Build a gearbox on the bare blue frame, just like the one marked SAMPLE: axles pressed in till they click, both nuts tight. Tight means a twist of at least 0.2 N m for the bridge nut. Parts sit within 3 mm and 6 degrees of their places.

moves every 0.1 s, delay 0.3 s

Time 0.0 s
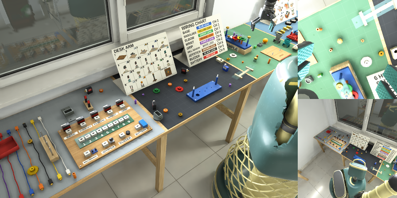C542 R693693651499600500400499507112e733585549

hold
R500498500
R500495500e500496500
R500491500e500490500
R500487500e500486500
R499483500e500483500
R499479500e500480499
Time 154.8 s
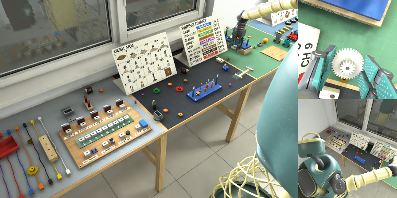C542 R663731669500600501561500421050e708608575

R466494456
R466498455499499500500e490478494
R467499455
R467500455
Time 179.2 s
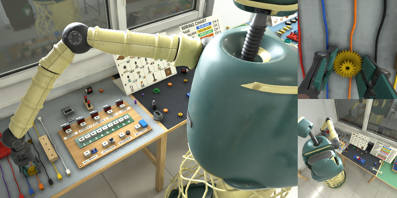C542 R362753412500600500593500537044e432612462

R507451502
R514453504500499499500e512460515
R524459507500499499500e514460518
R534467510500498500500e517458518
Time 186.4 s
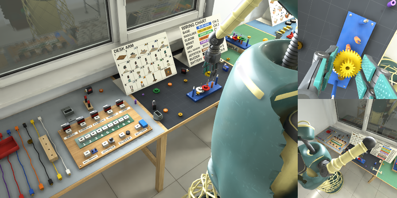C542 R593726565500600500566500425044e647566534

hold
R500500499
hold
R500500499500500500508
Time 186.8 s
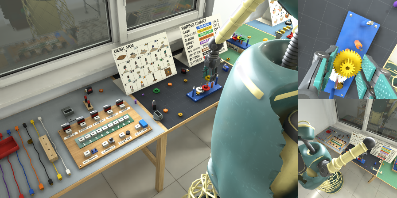C542 R594731565500600500567500425044e645569536

R500501500
R500503500
R499505500
R499507500
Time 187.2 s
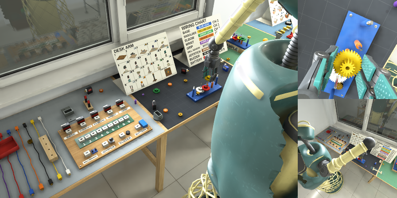C542 R594731565500600500567500425044e645569536

R500511499
R500514499
R500516500
R500516500
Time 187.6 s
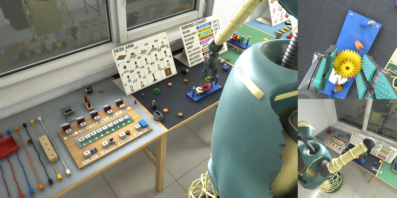C542 R594734565500600500567500425044e643571537

R500512500
R500507500
hold
hold
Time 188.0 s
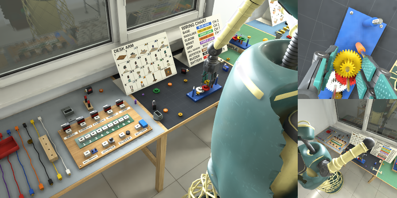C542 R594741565500600500567500425044e639576539

hold
R500500500500500500515
R499500500500500500509
hold
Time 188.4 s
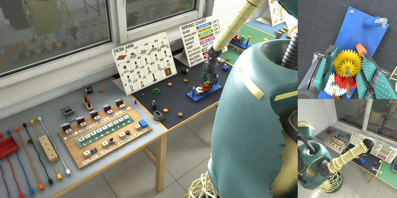C542 R594742565500600500567500425044e639576539

hold
R500498499
R500489499
R500478500e513486494
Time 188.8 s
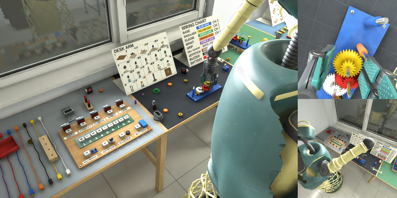C542 R594742565500600500567500425053e639576539

R500468500e518480490
R498464500500500500475e518478488
R489470498500498500500e509482490
R478479496500495499500e497491495
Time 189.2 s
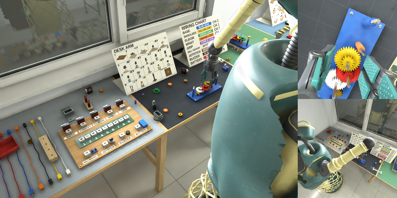C542 R594732565500600500567500425053e643570536

R464488495500493499500e483499499
R453494494500492500500e473503500
R448497492499492500500
R447498491500492500500
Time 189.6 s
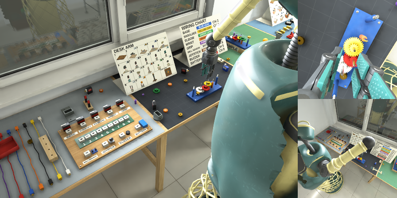C542 R584724564500600501571500430028e642565534

R448499492500491501500
R448500492500491501500
R448500492500492500500
R448500491500492500500
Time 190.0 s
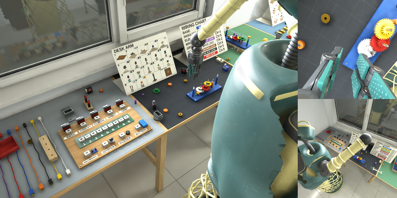C542 R559723560500600500581500441028e628569534

R448500491500491501500e471515500
R449500492500491501500e472516500
R449501493500492500500e470517499
R448500492501492500500e468517497
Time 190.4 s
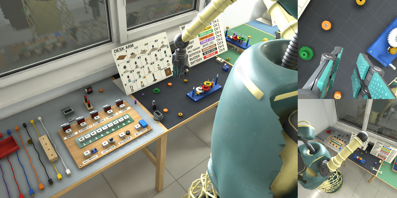C542 R538723556501600500587499451028e613574533

R448500491501491501500e469517495
R448502492500491501500
R449505493500492501500
R451511492500492501500
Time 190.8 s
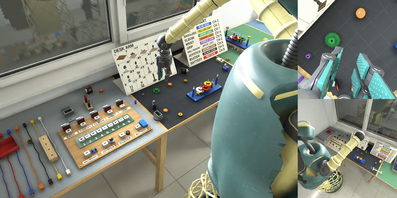C542 R513723552501600500593499464028e600582532

R457522493500492501500
R465531494501492500500
R479534497501493500500
R491531499501495501500
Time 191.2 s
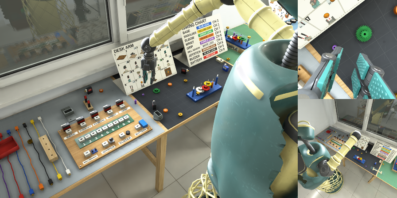C542 R494728549501600500597499475028e585595529

R499523500e498519504
R501515500e500512503
R501507501e501504501
Re499501500
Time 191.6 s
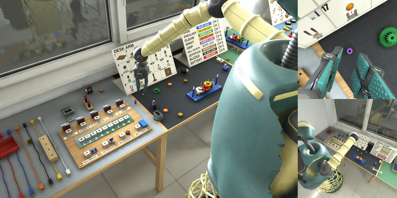C542 R488741548501600500598499482028e578607529

hold
hold
hold
hold
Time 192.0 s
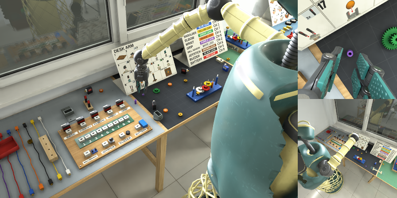C542 R488743549500600501598500482028e578608529

R501508496
R501516493
R500520495
R500519499
R501515499
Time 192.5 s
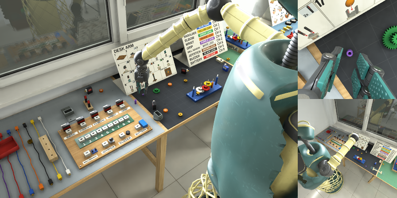C542 R489748547500600501598500482028e577610529

R501510500
R500504500
hold
R500501500500500500480
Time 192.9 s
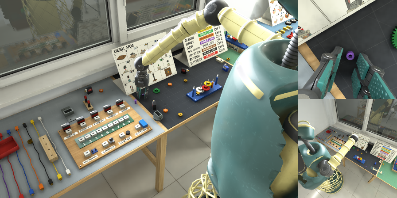C542 R489754547500600501598500482028e575615528

hold
hold
hold
hold
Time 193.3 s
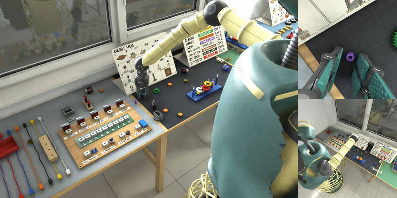C542 R489754547500600501598500482014e576615528

hold
R500489499
R500477500500500500490
R500463501
R503454499499501500500
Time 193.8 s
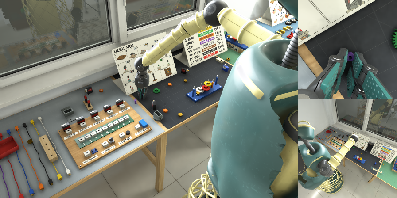C542 R489752547500600501598500482012e576614528

R512451502499503500500e521463503
R523456503499504499500e527463504
R536467505499504499500e532465506
R545477507500504500500e536468507
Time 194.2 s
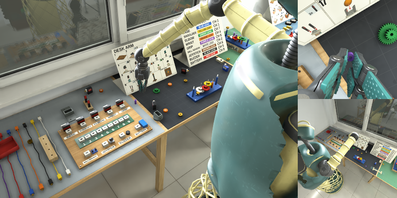C542 R491734547500600501598500480011e581599528

R550488507500504500500
R553495507499504499500
R553498508499504499500
R553500508499504499500
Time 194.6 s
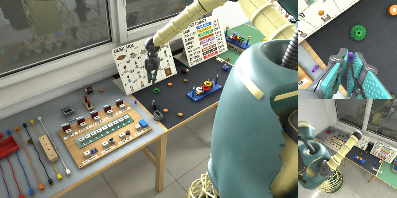C542 R512723550499600501596501473011e596584531

R553500507500504499500
R552499507500504500500e536486505
R552499507500504500500e538489505
R553500508500504499500
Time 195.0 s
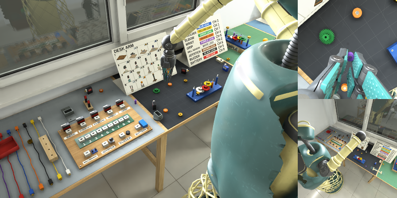C542 R533722553500600501595500468011e611576533

R552500507499504499500
R552500507499504499500
R552500507500504499500
R552501507500504500500
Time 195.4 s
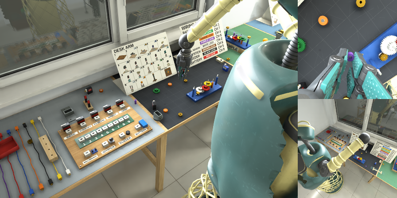C542 R559722557500600500592500462011e628571535

R550504507500504500500e536496500
R548508506500504499500e531500501
R539512506500503499500
R527515504500503499500
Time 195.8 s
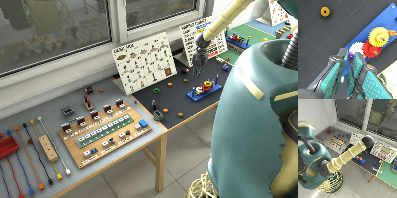C542 R579723560499600500590501457011e644568535

R515516502
R505512501
R501506500
R500502499
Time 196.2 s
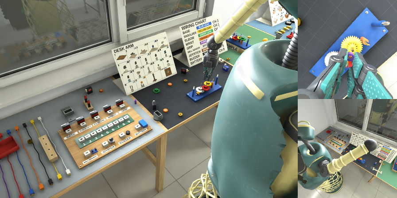C542 R592730562500600500588500453011e650570536

hold
hold
R499501500500500500508
R499503500
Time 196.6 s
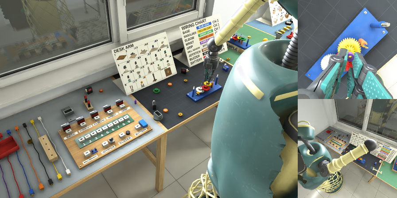C542 R592731562501600500588499453011e649571537

R499505500
R499506500
R499509500
R499512500
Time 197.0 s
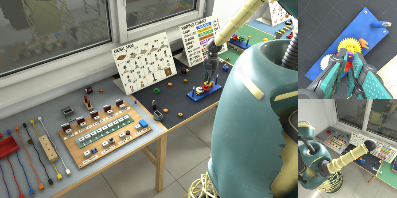C542 R592733562501600500588499453012e648572537

R500511500500500501500
R500507500
hold
hold
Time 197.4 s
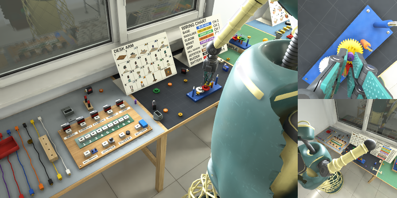C542 R592738562500600500588500453012e646575539

hold
R500500500500500500515
R500500500500500500508
R500500500
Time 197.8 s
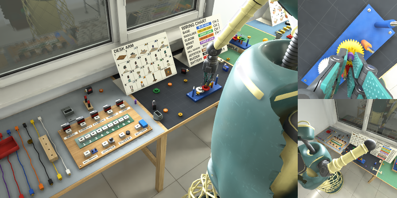C542 R592738562500600500588500453012e645575539

hold
hold
hold
R500490500
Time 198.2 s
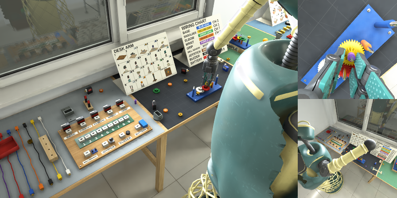C542 R592738562500600500588500453020e645575539

R500481500
R500481499
R500488499
R499495500
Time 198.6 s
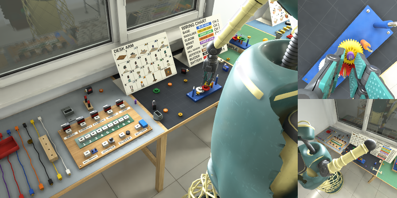C542 R592734562500600500588500453020e648572538

hold
hold
hold
R494491500500502500540
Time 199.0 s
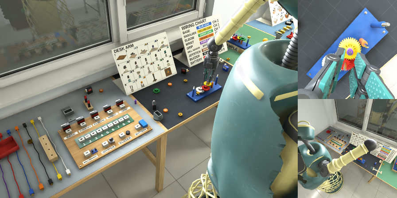C542 R592731562500600500588500453020e649570536

R486483500500505500500
R471482499500508500500e485491495
R457486499500510500500e472496497
R449491500500511499500e462500498
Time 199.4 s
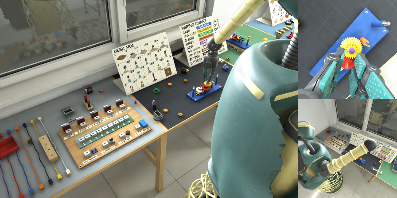C542 R588726562500600500585500448046e648568535

R447496499500511499500e458504499
R447499499500511500500e458506498
R447500499501511501500e458508497
R446500499501511501500
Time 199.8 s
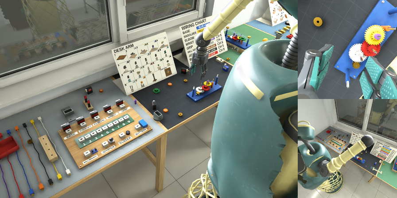C542 R568723562501600500577499436060e633568534

R446500499500511500500
R447500499500511500500
R447501500501511501500
R448506499501511501500
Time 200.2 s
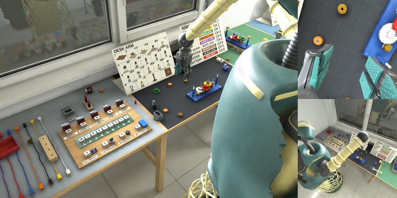C542 R544723561501600500565499424060e614572532

R449511499500511501500
R456522500500511501500
R465531500501510501500
R480535500501508500500e476531500
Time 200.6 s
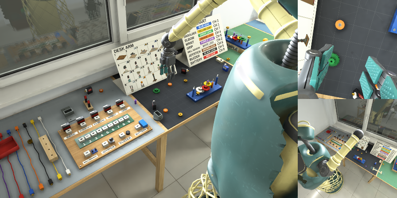C542 R519726561500600500549500413060e596580529

R492532500500506500500
R499524500500503501500
R501515500501501501500
R500507500
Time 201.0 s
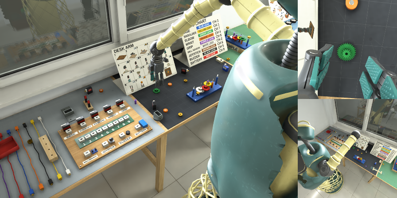C542 R511741561501600500539499408060e585593529

R500502500
hold
hold
hold
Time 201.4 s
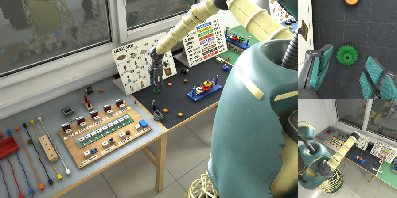C542 R511743561500600500539500408060e584596529

hold
R500508500
R500516501
R500520500
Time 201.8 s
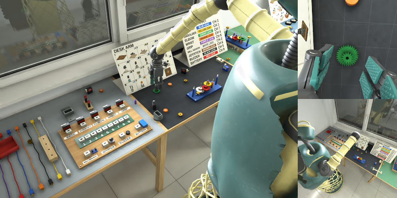C542 R511744561500600500539500408060e584596529

R500518500
R500514499
R500509500
hold
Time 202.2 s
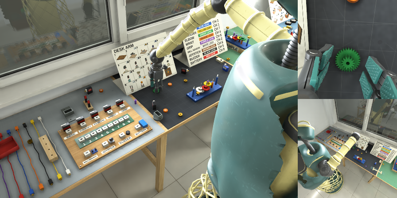C542 R511751561500600500539500408060e582602530

R500501500
R500500500500500500477
hold
hold
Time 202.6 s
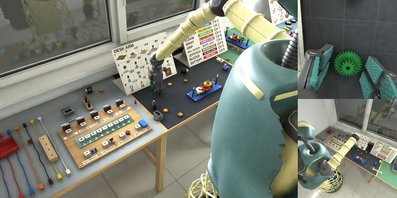C542 R511754561500600500539500408060e581604530

hold
hold
R500501499500500500493
R500501499500500500504
hold
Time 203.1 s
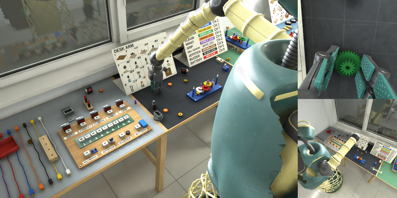C542 R511754561500600500539500408042e581604530

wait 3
R500490500
R500477500
R501462500
R504454499
